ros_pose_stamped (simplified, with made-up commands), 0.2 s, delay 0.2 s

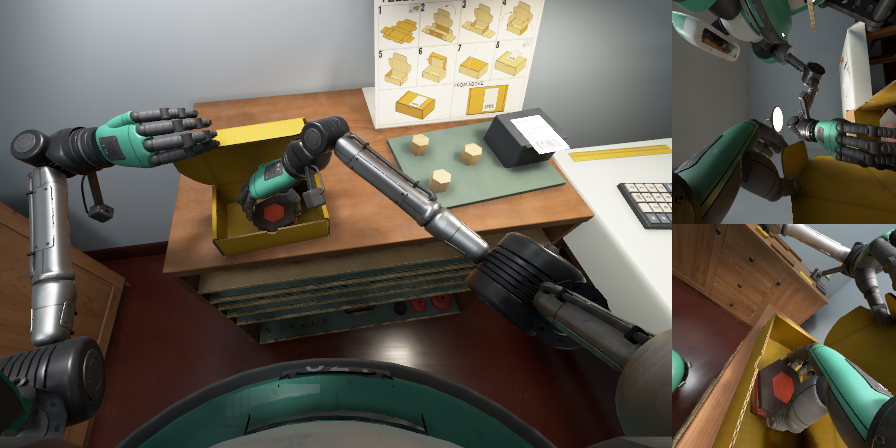R 433 124 866, 3 3 -100, -4 100 3, 77, tips 13 5 125, 22 96 126, 5 97 126, -12 93 119, -27 93 108. L 460 217 1032, 58 -77 -26, 60 63 -50, 46, tips 17 -19 126, 19 -79 127, 4 -81 127, -13 -82 123, -28 -82 109. Base. Head 0 54. Camera 94 -1 1358, 54 0 -84, 0 -100 0
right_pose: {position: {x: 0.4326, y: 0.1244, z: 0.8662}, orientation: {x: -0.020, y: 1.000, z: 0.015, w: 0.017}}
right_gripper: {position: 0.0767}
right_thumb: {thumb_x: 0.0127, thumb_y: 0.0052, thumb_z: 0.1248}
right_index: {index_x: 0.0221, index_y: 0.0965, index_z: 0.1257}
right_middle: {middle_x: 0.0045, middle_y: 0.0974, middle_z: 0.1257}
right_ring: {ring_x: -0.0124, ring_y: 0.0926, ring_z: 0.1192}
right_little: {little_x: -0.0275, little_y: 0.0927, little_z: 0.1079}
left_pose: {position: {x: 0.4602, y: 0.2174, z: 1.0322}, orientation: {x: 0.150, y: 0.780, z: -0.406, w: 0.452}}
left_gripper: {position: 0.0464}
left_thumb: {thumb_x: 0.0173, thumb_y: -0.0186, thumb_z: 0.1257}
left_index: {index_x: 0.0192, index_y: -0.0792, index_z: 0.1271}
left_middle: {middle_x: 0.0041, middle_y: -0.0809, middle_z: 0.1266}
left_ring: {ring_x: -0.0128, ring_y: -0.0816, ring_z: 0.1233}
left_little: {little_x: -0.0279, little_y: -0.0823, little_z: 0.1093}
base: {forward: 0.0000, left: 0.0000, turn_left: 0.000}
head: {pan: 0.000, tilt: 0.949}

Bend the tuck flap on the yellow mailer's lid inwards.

right_pose: {position: {x: 0.4314, y: 0.1219, z: 0.8550}, orientation: {x: -0.022, y: 1.000, z: 0.001, w: 0.000}}
right_gripper: {position: 0.0620}
right_thumb: {thumb_x: 0.0183, thumb_y: 0.0516, thumb_z: 0.1148}
right_index: {index_x: 0.0206, index_y: 0.0698, index_z: 0.1258}
right_middle: {middle_x: 0.0045, middle_y: 0.0806, middle_z: 0.1246}
right_ring: {ring_x: -0.0120, ring_y: 0.0905, ring_z: 0.1216}
right_little: {little_x: -0.0273, little_y: 0.0929, little_z: 0.1082}
left_pose: {position: {x: 0.4644, y: 0.2258, z: 1.0378}, orientation: {x: 0.059, y: 0.826, z: -0.446, w: 0.339}}
left_gripper: {position: 0.0960}
left_thumb: {thumb_x: 0.0149, thumb_y: 0.0205, thumb_z: 0.1192}
left_index: {index_x: 0.0212, index_y: -0.1072, index_z: 0.1241}
left_middle: {middle_x: 0.0041, middle_y: -0.1059, middle_z: 0.1257}
left_ring: {ring_x: -0.0129, ring_y: -0.1072, ring_z: 0.1218}
left_little: {little_x: -0.0283, little_y: -0.1044, little_z: 0.1028}
base: {forward: 0.0000, left: -0.0001, turn_left: 0.000}
